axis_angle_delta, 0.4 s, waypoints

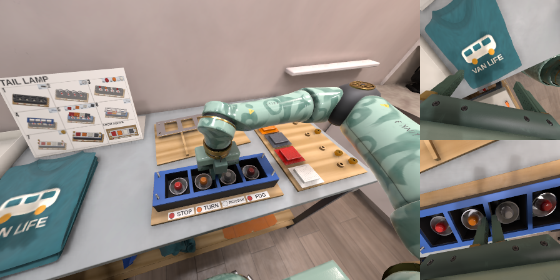R 422 -95 852, -1 -1 -100, -3 -100 1, 9. L 424 445 993, 0 0 -100, -66 -75 0, 110. Base. Head -14 46. Camera 203 -20 1245, 68 -17 -72, -25 -97 0

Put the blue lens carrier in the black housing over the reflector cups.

right position: 0.0 0.0 -0.1; rotation: 0.57 -0.47 0.67 0.4; gripper: 2.2
left position: 0.0 0.0 0.0; rotation: -0.48 -0.06 0.87 0.3
base: 0.0 0.0 0.0
